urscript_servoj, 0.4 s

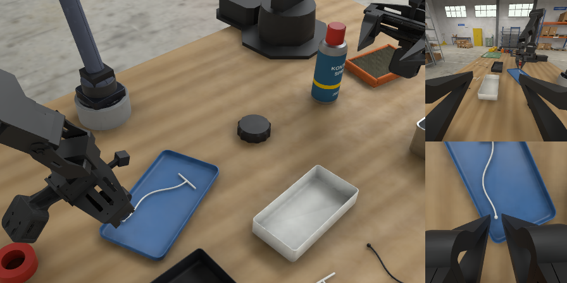R joints 57 6 125 15 34 138, 238 -138 30, 3 31 -95, 100 -5 1, 16. L joints -2 9 128 88 85 42, 386 279 181, 7 -99 -8, -100 -7 -3, 66. Camera 660 -349 583, -53 51 -68, 70 71 -1
servoj([0.9982, 0.1095, 2.1753, 0.2698, 0.5863, 2.4074]) # right
rq_move(194) # right
servoj([-0.0356, 0.1553, 2.2275, 1.5397, 1.4861, 0.7282]) # left
rq_move(0) # left

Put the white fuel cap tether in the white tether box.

servoj([0.9913, 0.1462, 2.1856, 0.3070, 0.5431, 2.3646]) # right
